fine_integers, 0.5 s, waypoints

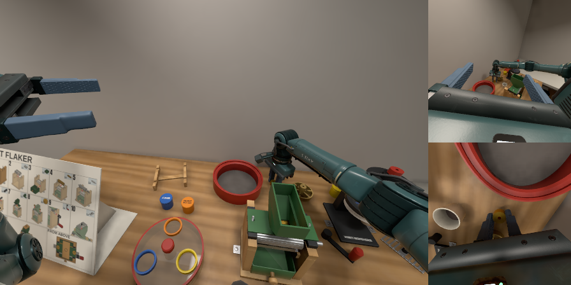R 609 -168 930, 0 -1 -100, 89 46 -1, 26. L 328 232 1353, 55 -83 -7, -83 -54 -12, 110. Base. Camera 117 12 1435, 82 11 -56, 14 -99 0
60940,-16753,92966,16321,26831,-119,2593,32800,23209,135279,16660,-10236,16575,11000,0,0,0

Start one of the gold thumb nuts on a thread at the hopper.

55957,-5275,106511,10006,29085,3399,0,32792,23224,135279,16660,-10234,16576,11000,0,2,0
